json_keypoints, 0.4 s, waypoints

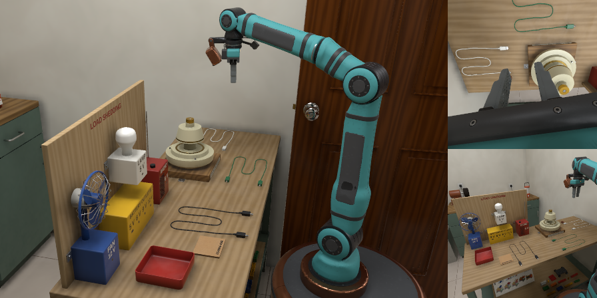R 532 -226 352, -4 0 -100, -16 99 1, 37. Camera 241 1446 792, 17 -90 -40, -98 -20 3
{"arm": {"points": [537.3, -225.3, 471.9, 536.5, -253.4, 351.9, 527.3, -197.6, 352.2]}}

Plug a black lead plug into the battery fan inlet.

{"arm": {"points": [530.1, -113.5, 414.3, 525.9, -133.9, 292.8, 487.0, -93.8, 300.5]}}
